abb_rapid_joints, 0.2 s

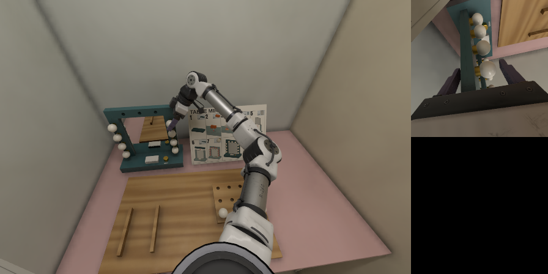R joints 15 82 -67 78 104 -89 -49, 754 324 258, -21 53 -82, -93 -37 0, 86. Torso joints 676. Base. Head 15 42. Camera 251 22 675, 72 19 -67, 26 -97 0
MoveAbsJ [15.5,82.1,-66.6,77.8,104.0,-88.7,-48.6], vmax, fine, tool0;
g_MoveTo 85.6;
Set_torso [676.4];
Set_base [0.0,0.0,0.0];
Set_head [15.1,42.1];

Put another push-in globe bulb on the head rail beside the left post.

MoveAbsJ [15.8,82.9,-65.7,77.4,104.6,-89.7,-48.7], vmax, fine, tool0;
Set_base [0.2,0.1,0.0];
